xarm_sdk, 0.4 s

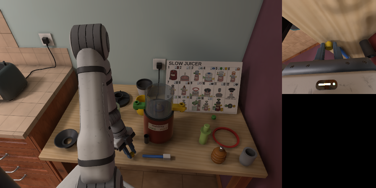R 326 104 31, -2 -42 -91, 100 -7 1, 22. Base. Camera -56 -226 816, 64 43 -64, 53 -85 -4
arm.set_servo_cartesian([326.1, 104.3, 31.0, 179.7, 25.0, 86.0])
arm.set_gripper_position(172)
base.move(0.0, 0.0, 0.0)

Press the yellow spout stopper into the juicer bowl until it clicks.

arm.set_servo_cartesian([329.0, 99.9, 124.7, 179.7, 25.1, 85.3])
arm.set_gripper_position(96)
base.move(0.1, 0.0, 0.0)
